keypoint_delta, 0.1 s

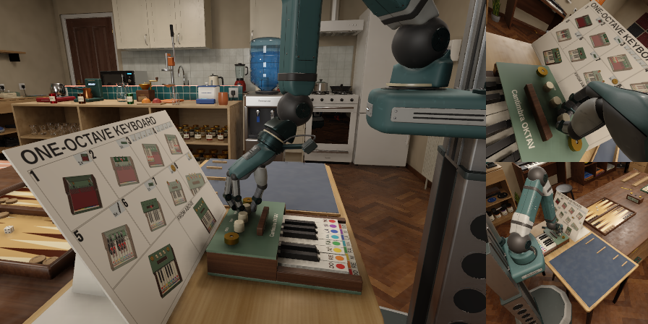R 6 271 583, 0 100 0, -95 0 -30, 10, tips 15 33 124, 24 56 125, 7 59 125. Base. Camera 341, 0 28 96, 100 1 0

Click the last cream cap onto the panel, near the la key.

R500506500491500497509500503t502524491i497489496m499487494 B500500500
